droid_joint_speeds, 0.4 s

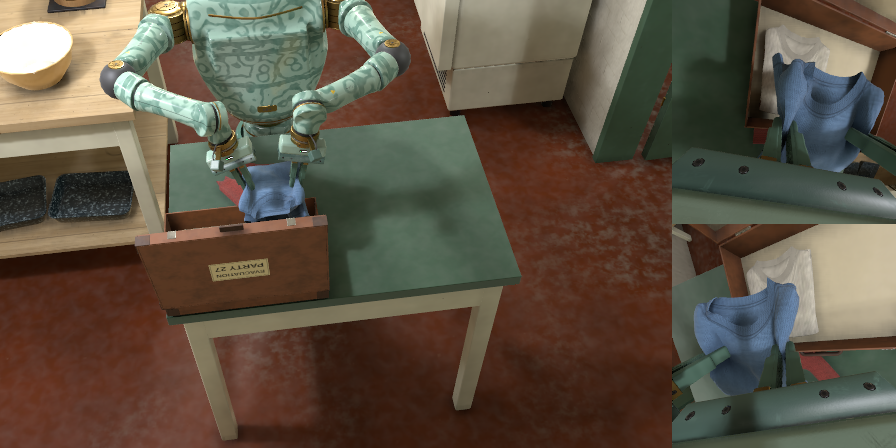R joints 111 26 -94 82 -105 82 31, 608 -62 190, 20 31 -93, 7 -95 -30, 7. L joints 109 22 -92 80 120 -89 83, 609 58 187, 20 -23 -95, -4 -97 22, 8. Torso joints 252. Base. Camera 1883 31 1542, -64 6 -77, 12 99 -2

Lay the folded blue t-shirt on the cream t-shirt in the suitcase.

[-0.11, -0.18, 0.05, -0.55, 0.08, -0.11, -0.40, 0.94, -0.06, -0.28, 0.03, -0.60, -0.13, -0.01, -0.30, 0.94, 0.000, 0.000, 0.000, 0.000]
